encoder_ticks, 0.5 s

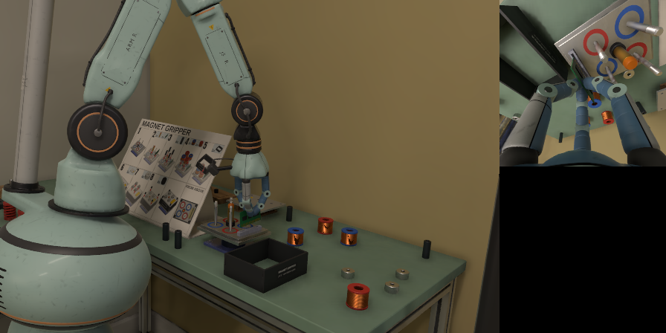R joints 30 10 138 20 21 -78, 286 -163 114, 11 -1 -99, 86 50 9, 0, tips 0 -7 146, 7 5 147, -6 2 146. Torso joints 268. Base. Camera -556 -921 472, 72 66 -22, 68 -73 5
2392,2160,3613,2273,2285,1163,0,0,-7,146,7,5,147,-6,2,146,268,0,0,2048

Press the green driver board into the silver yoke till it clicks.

2400,2175,3636,2374,2236,1052,7,0,7,139,-12,-7,134,12,-7,133,268,0,0,2048
